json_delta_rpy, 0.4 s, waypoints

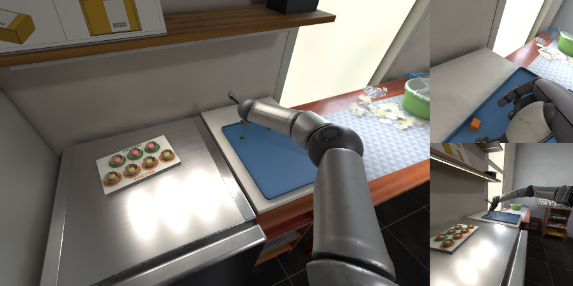R 675 -409 47, 50 7 -87, 14 -99 0, 33, tips 12 8 104, 13 70 105, 5 37 62, -9 34 55. Base. Camera 126 -34 562, 65 -27 -71, -38 -92 0

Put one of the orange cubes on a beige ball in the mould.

{"arm": {"position": {"x": 17.0, "y": 4.2, "z": -29.2}, "rotation": {"roll": 0.0, "pitch": 0.0, "yaw": 0.1}, "grip": 0.08, "thumb": {"thumb_x": -0.2, "thumb_y": 18.0, "thumb_z": 0.1}, "index": {"index_x": 0.0, "index_y": -20.8, "index_z": 0.1}, "middle": {"middle_x": 0.0, "middle_y": 0.0, "middle_z": 0.1}, "ring": {"ring_x": 0.0, "ring_y": 0.0, "ring_z": 0.1}}, "base": {"forward": -0.1, "left": -0.1, "turn_left": 0.0}}
